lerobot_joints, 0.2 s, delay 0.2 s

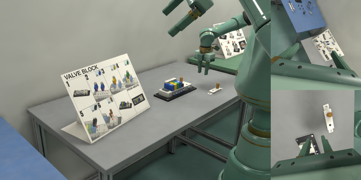R joints 27 71 -56 117 -146 88 141, 315 -357 112, 1 -1 -100, -85 53 -1, 36. L joints 0 75 47 134 120 -118 -78, 362 423 510, 72 2 -69, 35 -87 35, 110. Torso joints 495. Base. Camera 199 1201 624, 30 -87 -38, -95 -32 0
{"right_j1.pos": 27.5, "right_j2.pos": 71.1, "right_j3.pos": -55.5, "right_j4.pos": 117.5, "right_j5.pos": -145.7, "right_j6.pos": 88.3, "right_j7.pos": 140.7, "right_grip.pos": 33, "left_j1.pos": -0.4, "left_j2.pos": 74.6, "left_j3.pos": 47.1, "left_j4.pos": 134.0, "left_j5.pos": 120.3, "left_j6.pos": -118.3, "left_j7.pos": -78.3, "left_grip.pos": 100, "t1.pos": 494.8, "forward.pos": 0.0, "left.pos": 0.0, "turn_left.pos": 0.0}

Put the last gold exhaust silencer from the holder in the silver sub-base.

{"right_j1.pos": 16.5, "right_j2.pos": 82.9, "right_j3.pos": -58.6, "right_j4.pos": 127.6, "right_j5.pos": -146.2, "right_j6.pos": 73.2, "right_j7.pos": 137.3, "right_grip.pos": 33, "left_j1.pos": -0.4, "left_j2.pos": 74.7, "left_j3.pos": 47.0, "left_j4.pos": 133.9, "left_j5.pos": 120.3, "left_j6.pos": -118.3, "left_j7.pos": -78.3, "left_grip.pos": 100, "t1.pos": 494.8, "forward.pos": -0.2, "left.pos": -0.1, "turn_left.pos": 0.0}
